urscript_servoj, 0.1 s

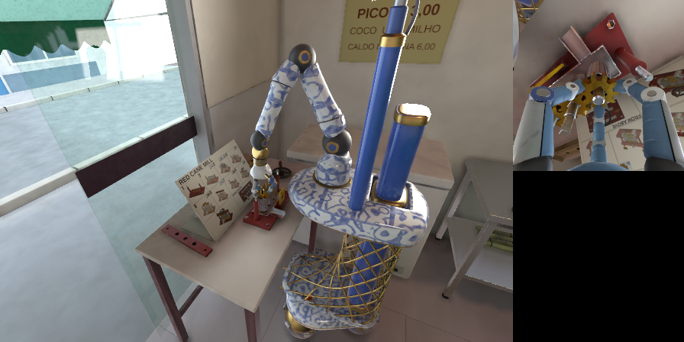R joints 6 22 38 138 -32 27 36, 327 144 126, 1 -1 -100, 91 40 1, 40, tips 0 -30 146, 27 16 146, -20 12 145. Torso joints 591. Base. Camera -74 912 772, 41 -75 -53, -89 -46 -4
servoj([0.0987, 0.3896, 0.6598, 2.4149, -0.5650, 0.4707, 0.6205])
rq_move(183)
set_thumb([0.000, -0.030, 0.146])
set_index([0.027, 0.016, 0.146])
set_middle([-0.020, 0.012, 0.145])
set_torso([0.591])
set_base([0.000, 0.000, 0.0000])

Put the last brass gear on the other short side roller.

servoj([0.0781, 0.4042, 0.6374, 2.4159, -0.5868, 0.4559, 0.6409])
rq_move(209)
set_thumb([0.000, -0.014, 0.140])
set_index([0.008, 0.001, 0.137])
set_middle([-0.008, 0.005, 0.140])
